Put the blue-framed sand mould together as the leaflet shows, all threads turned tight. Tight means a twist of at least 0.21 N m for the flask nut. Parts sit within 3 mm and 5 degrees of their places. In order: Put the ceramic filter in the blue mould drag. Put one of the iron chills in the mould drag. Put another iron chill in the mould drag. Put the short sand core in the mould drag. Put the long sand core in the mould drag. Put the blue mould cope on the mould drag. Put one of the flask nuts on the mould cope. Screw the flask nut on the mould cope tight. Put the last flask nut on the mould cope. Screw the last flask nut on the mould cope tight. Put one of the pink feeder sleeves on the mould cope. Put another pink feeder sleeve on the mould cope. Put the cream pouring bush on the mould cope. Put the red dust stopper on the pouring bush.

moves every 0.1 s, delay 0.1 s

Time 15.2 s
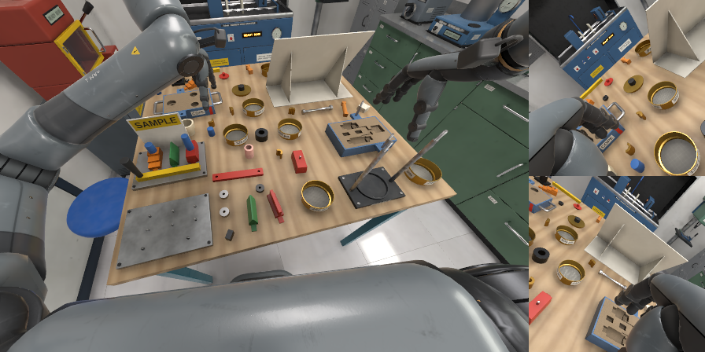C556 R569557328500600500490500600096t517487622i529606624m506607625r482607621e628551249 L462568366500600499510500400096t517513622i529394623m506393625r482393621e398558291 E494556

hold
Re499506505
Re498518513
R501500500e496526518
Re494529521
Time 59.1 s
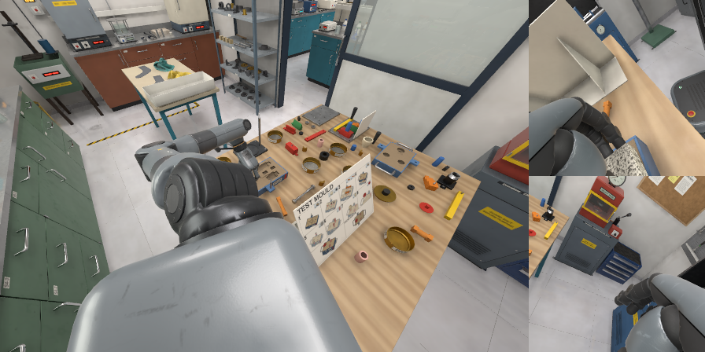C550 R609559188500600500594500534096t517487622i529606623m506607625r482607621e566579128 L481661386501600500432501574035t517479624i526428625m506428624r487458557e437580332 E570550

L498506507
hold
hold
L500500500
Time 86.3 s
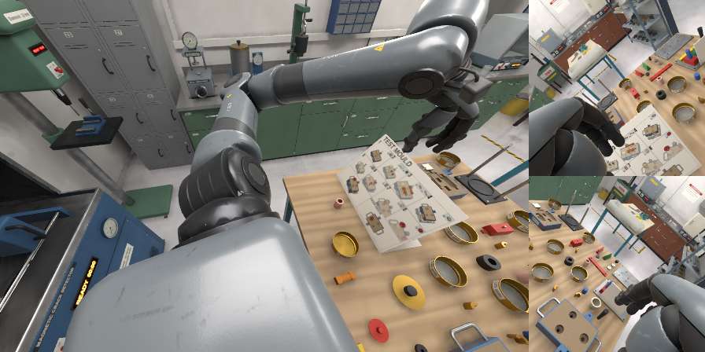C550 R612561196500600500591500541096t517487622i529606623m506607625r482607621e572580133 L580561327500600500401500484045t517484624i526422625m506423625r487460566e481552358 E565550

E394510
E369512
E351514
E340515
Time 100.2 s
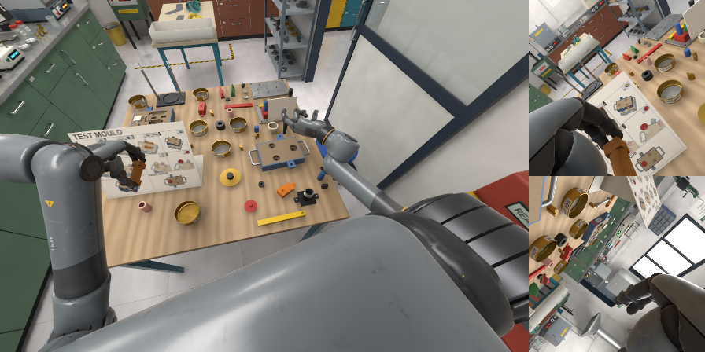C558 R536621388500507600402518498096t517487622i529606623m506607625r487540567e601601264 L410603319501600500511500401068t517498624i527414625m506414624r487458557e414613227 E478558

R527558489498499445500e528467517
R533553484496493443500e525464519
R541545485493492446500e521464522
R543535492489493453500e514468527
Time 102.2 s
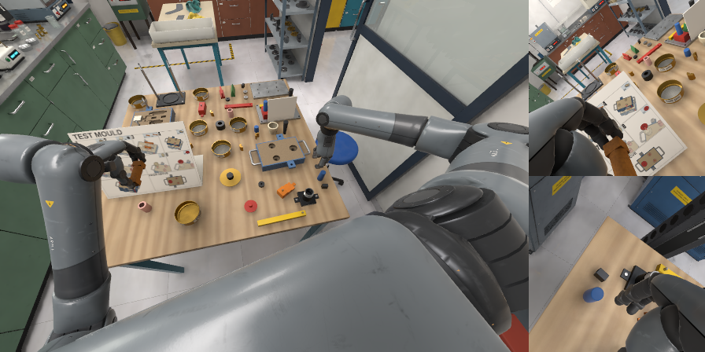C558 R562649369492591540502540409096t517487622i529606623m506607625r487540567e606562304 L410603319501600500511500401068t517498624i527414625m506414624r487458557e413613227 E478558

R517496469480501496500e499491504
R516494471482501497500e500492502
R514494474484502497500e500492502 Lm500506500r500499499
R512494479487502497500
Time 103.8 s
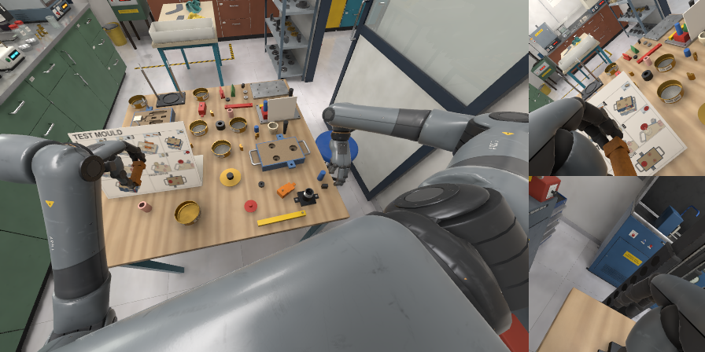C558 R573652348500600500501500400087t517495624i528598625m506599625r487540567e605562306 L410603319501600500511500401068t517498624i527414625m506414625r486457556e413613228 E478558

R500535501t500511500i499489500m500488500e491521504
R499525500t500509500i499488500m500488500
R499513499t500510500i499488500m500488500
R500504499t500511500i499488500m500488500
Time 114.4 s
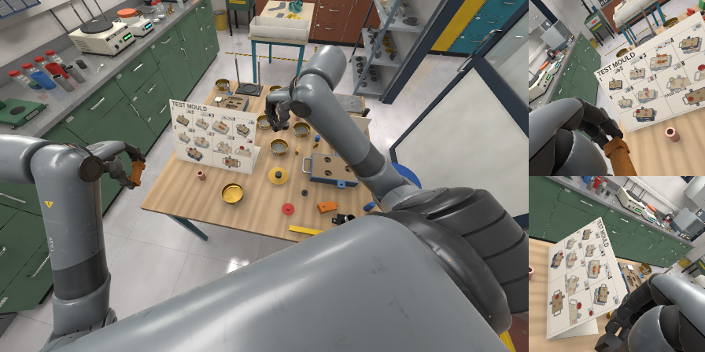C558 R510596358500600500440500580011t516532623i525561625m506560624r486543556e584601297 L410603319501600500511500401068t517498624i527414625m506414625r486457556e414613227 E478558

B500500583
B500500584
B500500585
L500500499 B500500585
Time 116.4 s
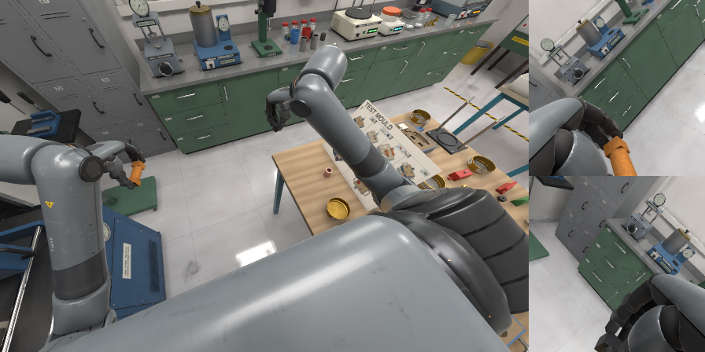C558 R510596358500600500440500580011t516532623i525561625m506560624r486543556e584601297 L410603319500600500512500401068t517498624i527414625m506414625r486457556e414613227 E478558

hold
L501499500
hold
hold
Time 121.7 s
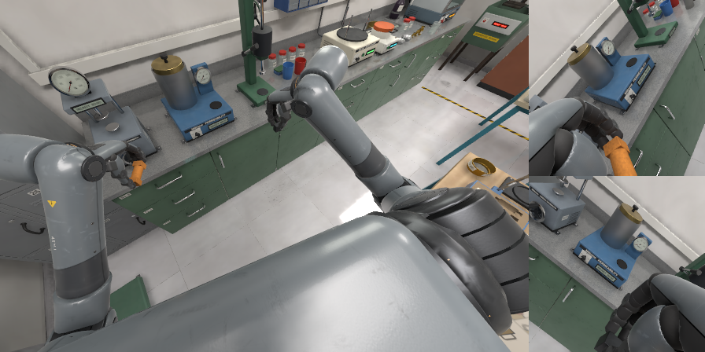C558 R511596358500600500440500580011t517532623i525561625m506559624r486543556e586601297 L411603319500600500512500401068t517498624i527414625m506414625r486457556e413613232 E478558

B536497429
L501499500 B538497424
R502500500 B539497422
B541497422
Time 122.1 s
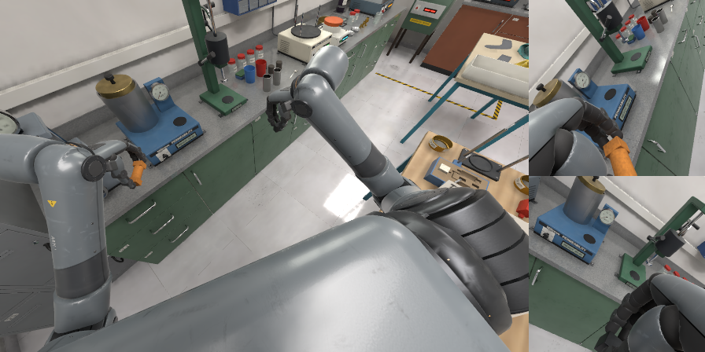C558 R511596358500600500440500580011t517532623i525561625m506559624r486543556e586601296 L411603319500600500512500401068t517498624i527414625m506414625r486457556e413613233 E478558

B542496419
B542496417
B542496418
B542496419
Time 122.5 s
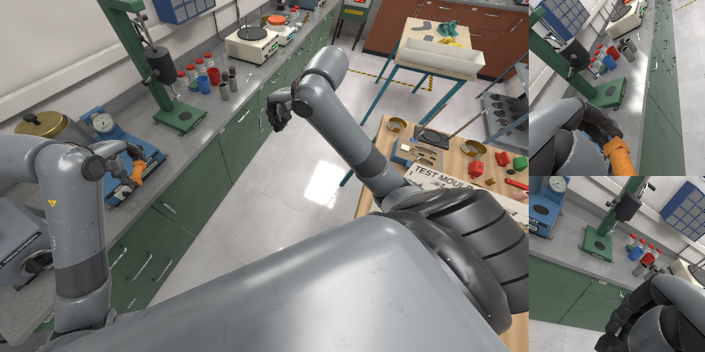C558 R511596358500600500440500580011t517532623i525561625m506559624r486543556e587601296 L411603319500600500512500401068t517498624i527414625m506414625r486457556e414613233 E478558

B542496418
B542496419
B541496422
B539497425
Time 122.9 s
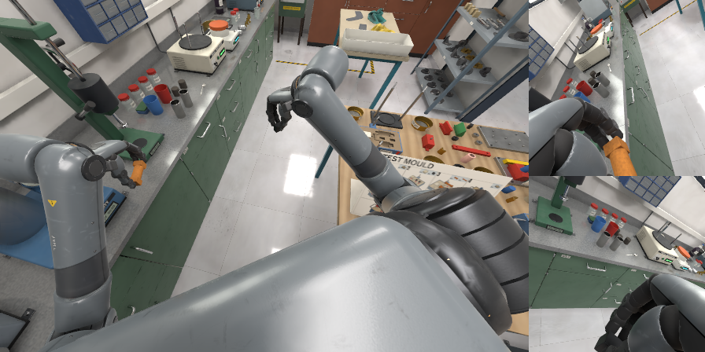C558 R511596358500600500440500580011t517532623i525561625m506559624r486543556e586601296 L411603319500600500512500401068t517498624i527414625m506414625r486457556e413613233 E478558

B537497427
B536497430
B534497432
B532497438
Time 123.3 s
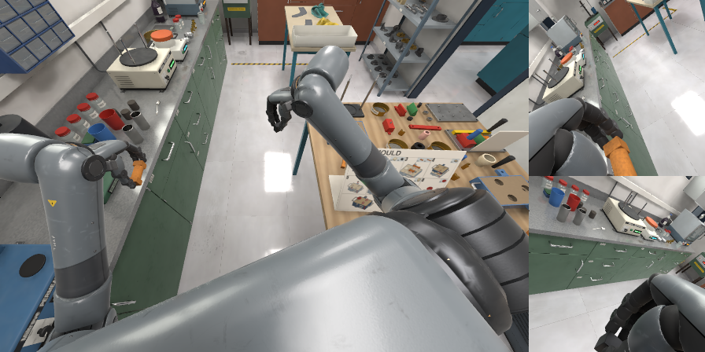C558 R511596358500600499440500580011t517532623i525561625m506559624r486543556e585601296 L411603319500600500512500401068t517498624i527414625m506414625r486457556e414613227 E478558

B529497443
R500499499 B527498449
B524498456
L500499498 B521498462
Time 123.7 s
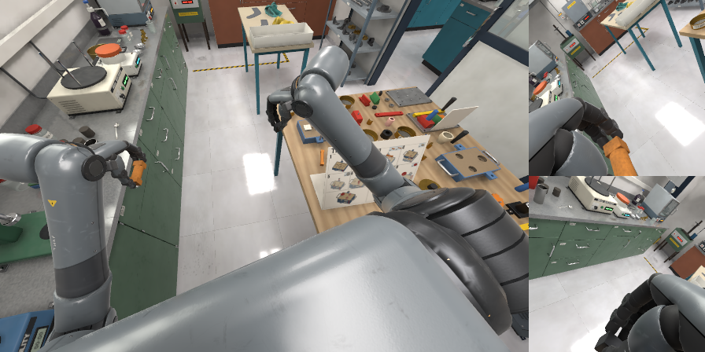C559 R511596358500600499440500580011t517532623i525561625m506559624r486543556e585601296 L411603319500600500512500401068t517498624i527414625m506414625r486457556e413613230 E478558

R499499499 B518498468
B514499474
L499499498 B511499481
B508499486
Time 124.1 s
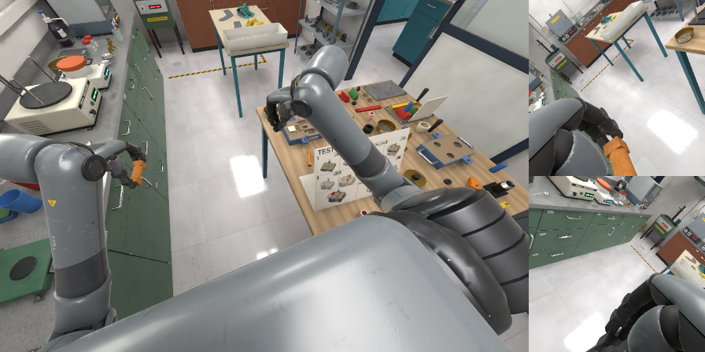C559 R511596358500600499440500580011t517532623i525561625m506559624r486543556e585601296 L410603319500600500512500401068t517498624i527414625m506414625r486457556e413613228 E478558

R499499498 B504499491
L500500498
R500499498
hold
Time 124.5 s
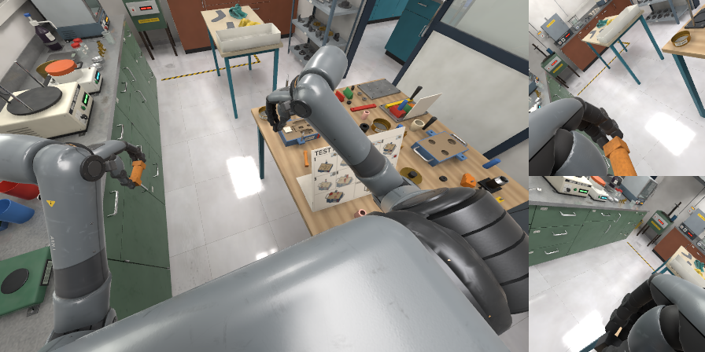C558 R510596358500600499440500580011t517532623i525561625m506559624r486543556e584601296 L410603319500600500512500401068t517498624i527414625m506414625r486457556e414613227 E478558

hold
hold
hold
hold
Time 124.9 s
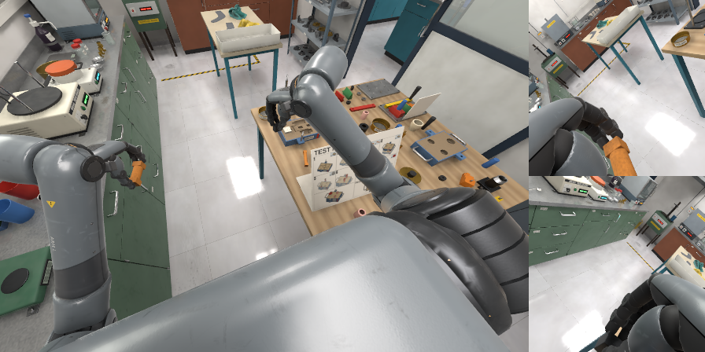C558 R510596358500600500440500580011t517532623i525561625m506559624r486543556e584601297 L410603319500600500512500401068t517498624i527414625m506414625r486457556e414613227 E478558

hold
L500499499
hold
L500500500 B501500500
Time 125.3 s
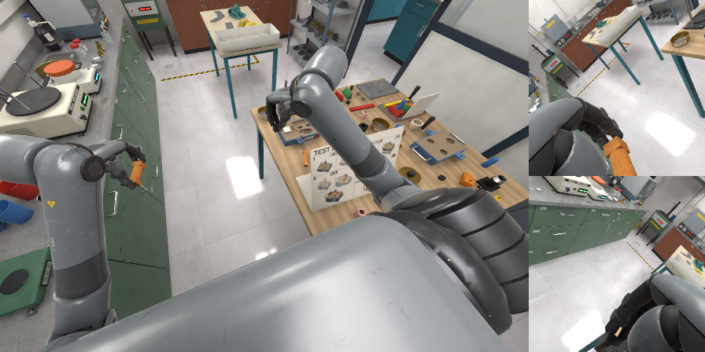C558 R510596358500600500440500580011t517532623i525561625m506559624r486543556e584601297 L410603319500600500512500401068t517498624i527414625m506414625r486457556e414613227 E478558

B503500500
B507500500
B512500501
B517500503
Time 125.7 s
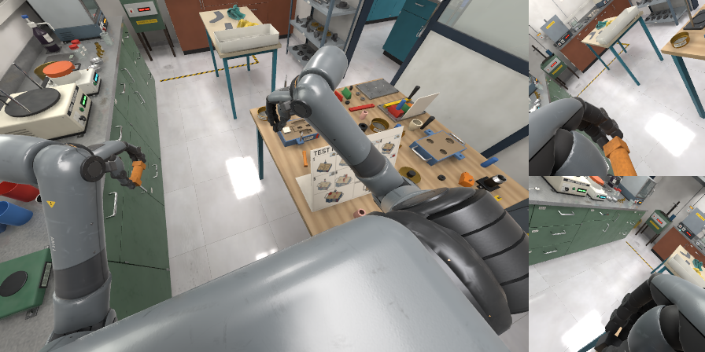C558 R510596358500600500440500580011t517532623i525561625m506559624r486543556e584601298 L410603319500600500512500401068t517498624i527414625m506414625r486457556e413613229 E478558

B521500505
B525500506
B529501506
B533501507
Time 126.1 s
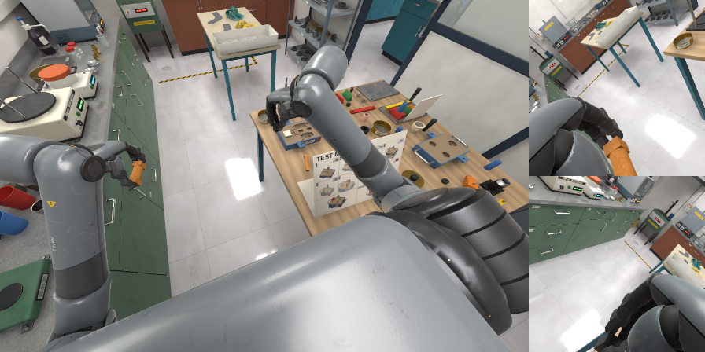C558 R510596358500600500440500580011t517532623i525561625m506559624r486543556e584601299 L410603319500600500512500401068t517498624i527414625m506414625r486457556e413613229 E478558

B537501506
B541501505
B545501504
B548501504
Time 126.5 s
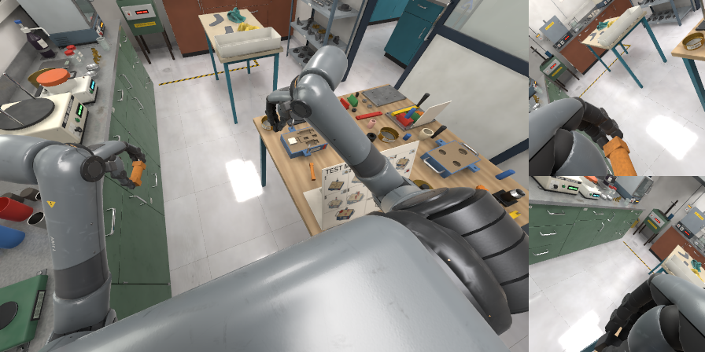C558 R510596358500600500440500580011t517532623i525561625m506559624r486543556e583601300 L410603319500600500512500401068t517498624i527414625m506414625r486457556e412613230 E478558

B552501503
B555502502
B558502501
B560501499
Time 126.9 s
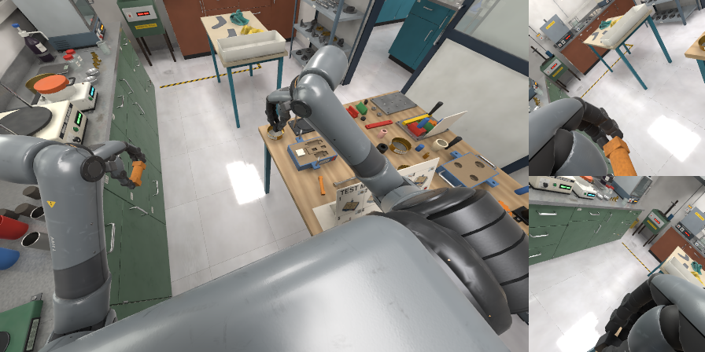C558 R510596358500600500440500580011t517532623i525561625m506559624r486543556e584601297 L410603319500600500512500401068t517498624i527414625m506414625r486457556e413613228 E478558

B563501496
B565501497
B567501497
B569501496
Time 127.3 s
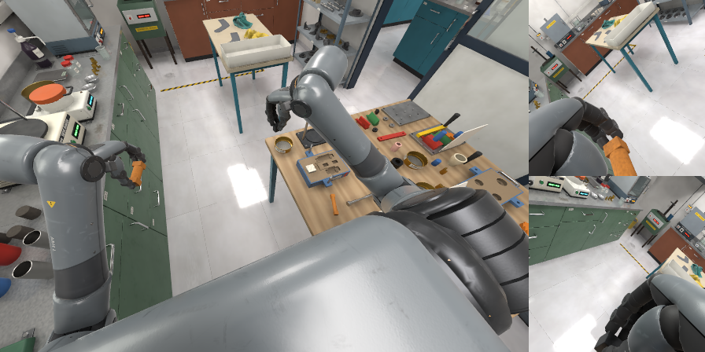C558 R510596358500600500440500580011t517532623i525561625m506559624r486543556e583601300 L410603319500600500512500401068t517498624i527414625m506414625r486457556e412613231 E478558

Rt499511497m500492496 B571501496
B572500496
B573500496
B573500497
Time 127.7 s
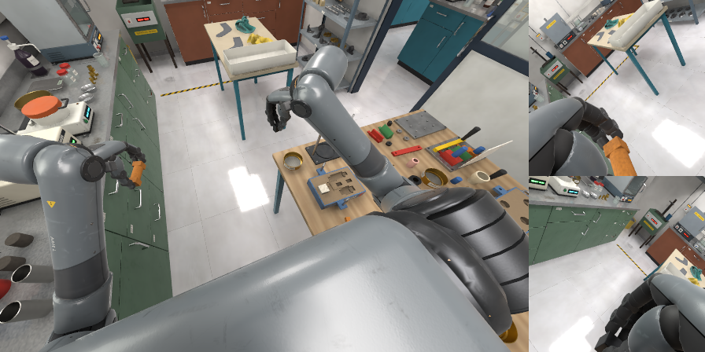C558 R511596358500600500440500580011t516532624i525560625m506559624r486543556e583601300 L410603319500600500512500401068t517498624i527414625m506414625r486457556e412613231 E478558

B575501499
B575500498
B574500497
B574500497
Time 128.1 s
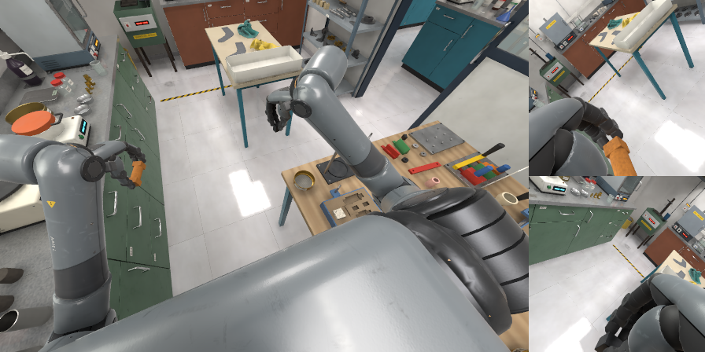C558 R510596358500600500440500580011t516532624i525560625m506559624r486543556e583601301 L410603319500600500512500401068t517498624i527414625m506414625r486457556e412613231 E478558

B573500499
B573500498
Rt501511497i500496499m500493497 B572500498
B570500498
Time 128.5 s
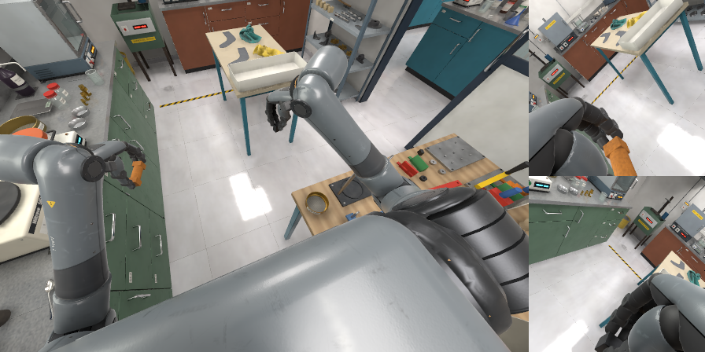C558 R510596358500600500440500580011t516532624i525560625m506559624r486543556e584601297 L410603319500600500512500401068t517498624i527414625m506414625r486457556e414613227 E478558

B568500498
B567500498
B565500499
B563500499
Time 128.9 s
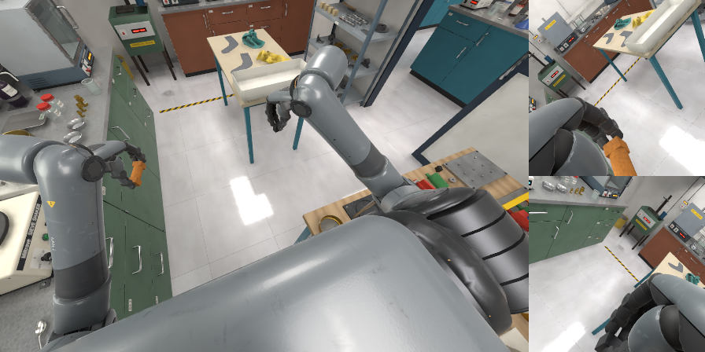C558 R511596358500600499440500580011t516532624i525560625m506559624r486543556e583601300 L410603319500600500512500401068t517498624i527414625m506414625r486457556e412613230 E478558

B560500499
B557500499
B554500499
B550500499
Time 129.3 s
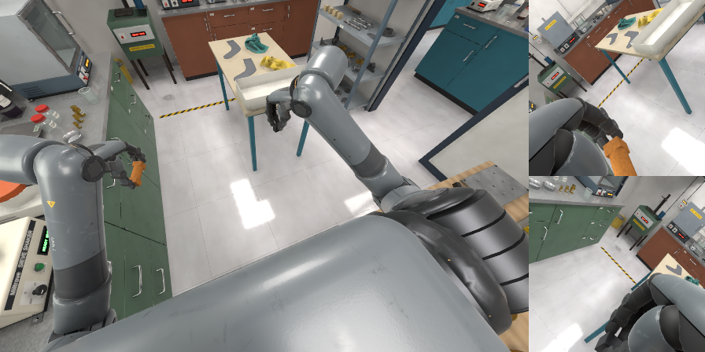C559 R511596358500600499440500580011t516532624i525560625m506559624r486543556e583601299 L410603319500600500512500401068t517498624i527414625m506414625r486457556e413613229 E478558

B547500499
B544500499
B540500499
B536500499
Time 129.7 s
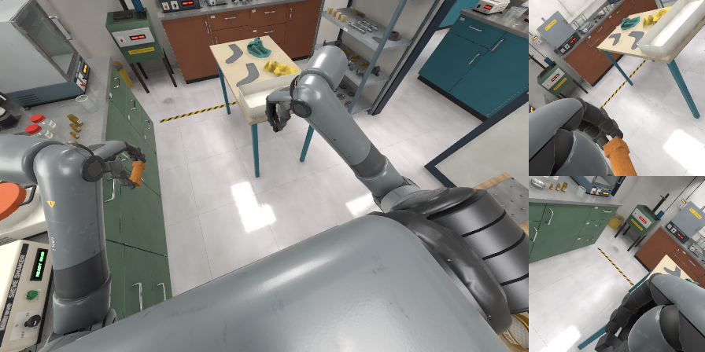C558 R510596358500600500440500580011t516532624i525560625m506559624r486543556e584601298 L410603319500600500512500401068t517498624i527414625m506414625r486457556e413613229 E478558

B533500499
B529500499
B524500499
B519500500
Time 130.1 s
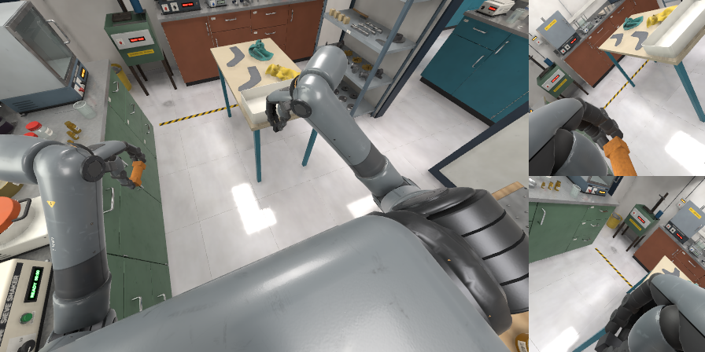C559 R511596358500600499440500580011t516532624i525560625m506559624r486543556e584601296 L410603319500600500512500401068t517498624i527414625m506414625r486457556e414613227 E478558

B515500500
B511500500
B507500501
Rt502511497 B503500501
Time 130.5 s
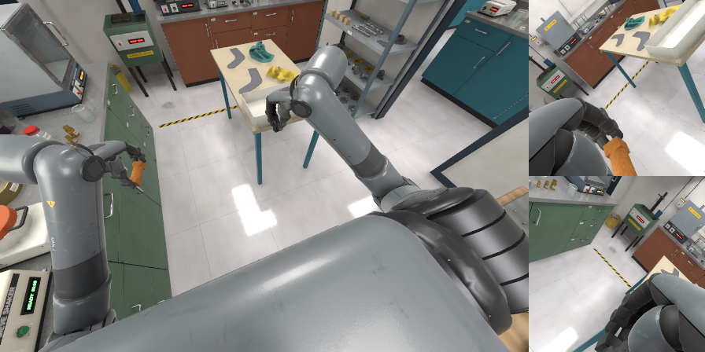C559 R511596358500600499440500580011t516532624i525560625m506559624r486543556e584601297 L410603319500600500512500401068t517498624i527414625m506414625r486457556e414613227 E478558

B502500497
B505500491
B509500483
B512500475
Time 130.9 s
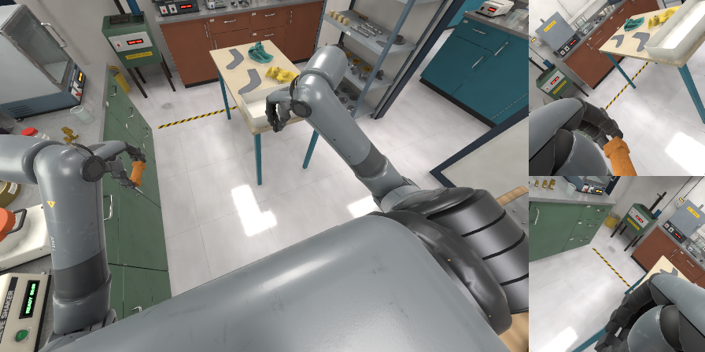C558 R510596358500600500440500580011t517532624i525560625m506559624r486543556e584601298 L410603319500600500512500401068t517498624i527414625m506414625r486457556e413613229 E478558

L500501504 B516500467
R501501502 B519500461
B522499455
L501499500t500490500i501504500 B525499449
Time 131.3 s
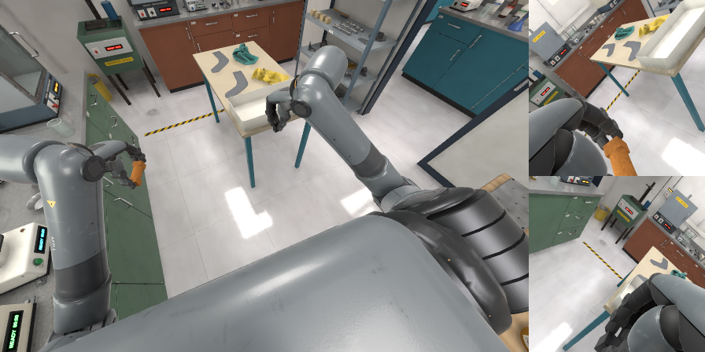C558 R511596358500600500440500580011t517532624i525560625m506559624r486543556e586601296 L410603319500600500512500401068t517498624i527414625m506414625r486457556e413613230 E478558

R501499500 L502499500 B528499444
R501500501 B530498439
B532498433
B535498429
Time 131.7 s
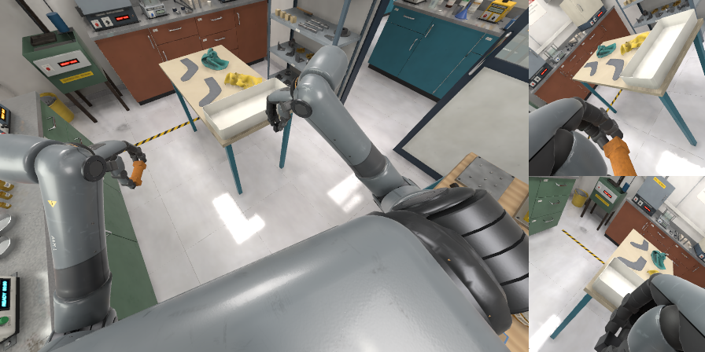C558 R511596358500600500440500580011t517532624i525560625m506559624r486543556e586601296 L411603319500600500512500401068t516498624i527414625m506414625r486457556e414613232 E478558

B537497427
B539497421
L501500501 B540497419
R502500500 B541496418
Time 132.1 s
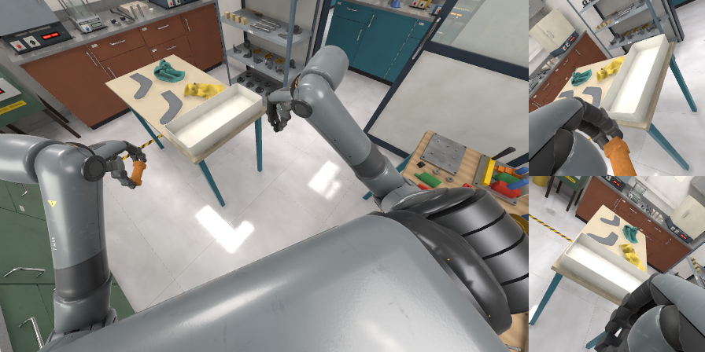C558 R511596358500600500440500580011t517532624i525560625m506559624r486543556e586601296 L411603319500600500512500401068t516498624i527414625m506414625r486457556e413613233 E478558

B542496416
B543496416
B543496417
B542496417
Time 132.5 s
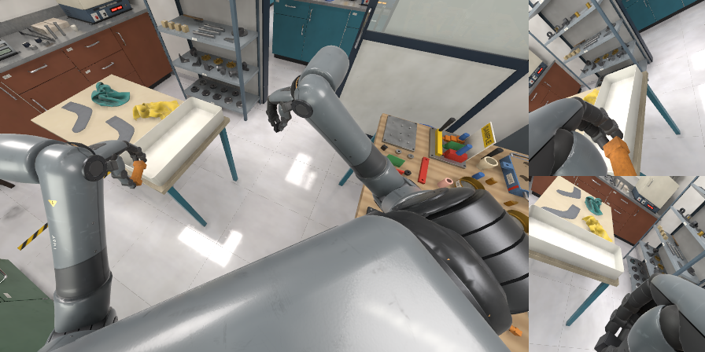C558 R511596358500600500440500580011t517532624i525560625m506559624r486543556e586601296 L411603319500600500512500401068t516498624i527414625m506414625r486457556e413613233 E478558

B542496418
Rt500512497m500494497 B542496419
B541496421
B540496423
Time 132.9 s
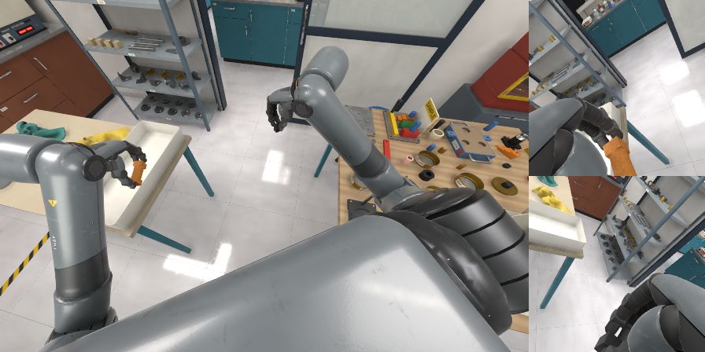C558 R511596358500600500440500580011t517532624i525561625m506559624r486543556e586601296 L411603319500600500512500401068t516498624i527414625m506414625r486457556e413613233 E478558

B539496426
B537497430
B534497435
B532497438
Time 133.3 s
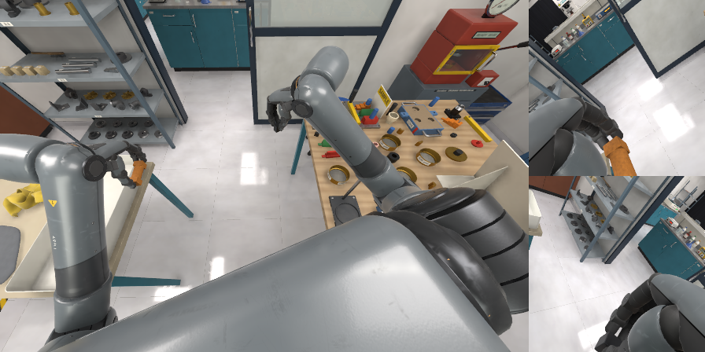C559 R511596358500600499440500580011t516532624i525561625m506559624r486543556e585601296 L411603319500600500512500401068t516498624i527414625m506414625r486457556e414613227 E478558

Lt502490501i501504500m499506500 B530497441
R500499499 B528497447
L500499499 B525498454
B521498461
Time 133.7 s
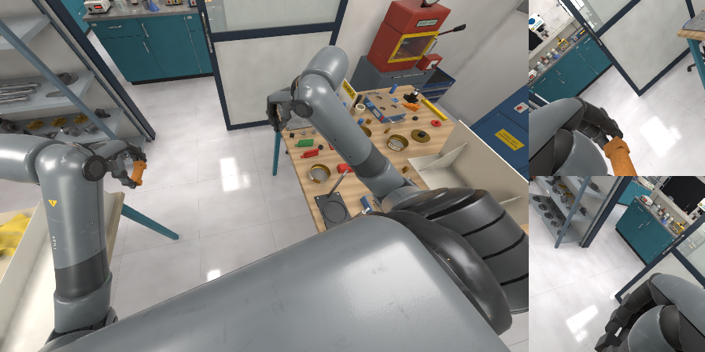C558 R511596358500600500440500580011t516532624i525561625m506559624r486543556e585601296 L411603319500600500512500401068t517498624i527414625m506414625r486457556e414613228 E478558

B518498467
L500499497t499489500i501505500m499505499 B516498471
B512498478
R500499499 B509499485
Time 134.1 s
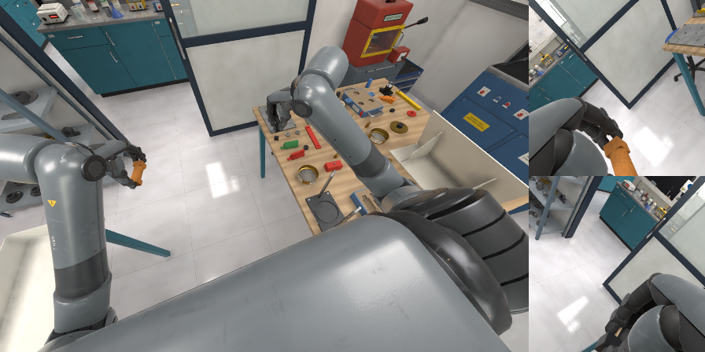C558 R511596358500600500440500580011t516532624i525561625m506559624r486543556e585601296 L410603319500600500512500401068t517498624i527414625m506414625r486457556e414613228 E478558

R499499499 L499499498 B505499491
B502499495
R499499498
hold
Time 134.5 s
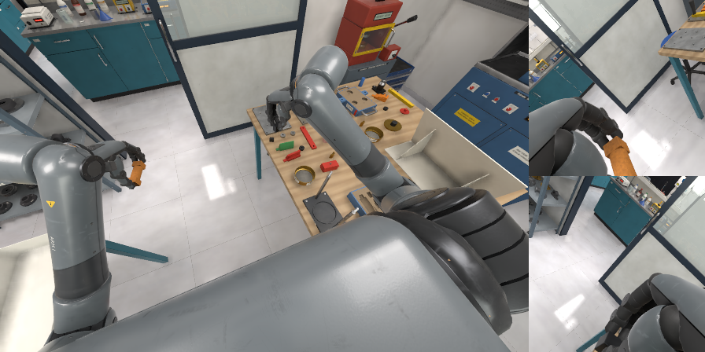C559 R511596358500600499440500580011t516532624i525561625m506559624r486543556e584601296 L410603319500600500512500401068t516498624i527414625m506414625r486457556e414613227 E478558

hold
L501500501
hold
hold
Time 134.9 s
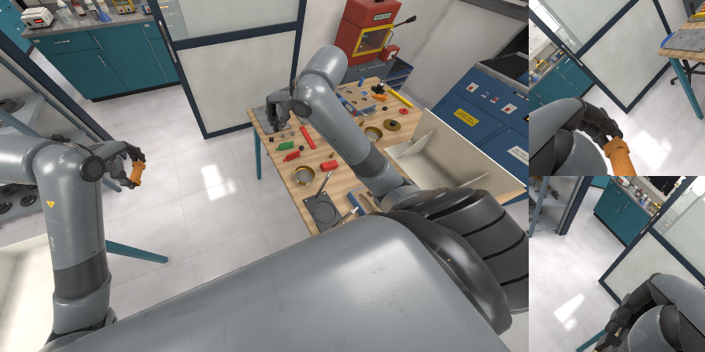C558 R510596358500600500440500580011t516532624i525561625m506559624r486543556e584601297 L410603319500600500512500401068t516498624i527414625m506414625r486457556e413613227 E478558

hold
hold
B501500500
B506500500
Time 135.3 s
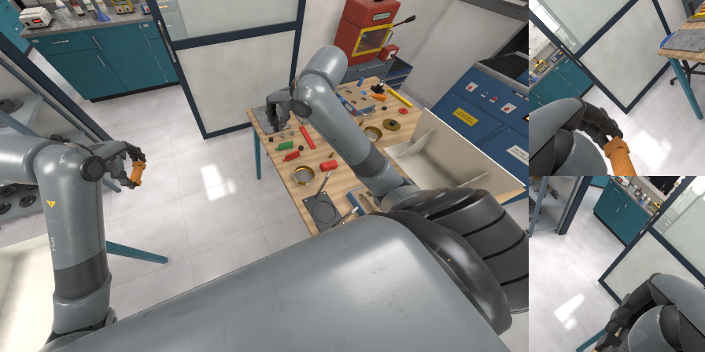C558 R510596358500600500440500580011t516532624i525561625m506559624r486543556e584601297 L410603319500600500512500401068t516498624i527414625m506414625r486457556e414613228 E478558

B515500501
B527500503
B538501508
B547501510
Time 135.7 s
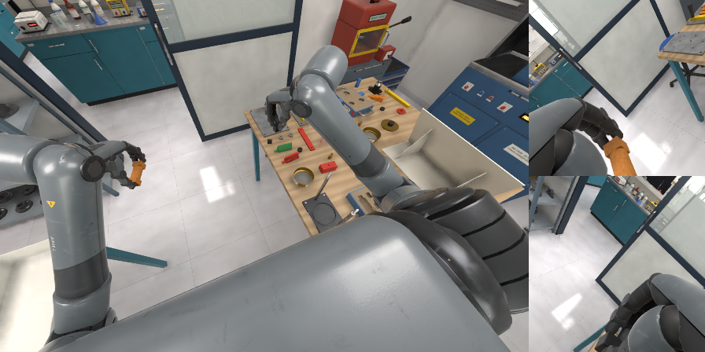C558 R510595359500600500440500580011t516532624i525561625m506559624r486543556e583601299 L410602319500600501512501401068t516498624i527414625m506414625r486457556e413613229 E478558

B554501509
B560502507
B564502507
B565502505
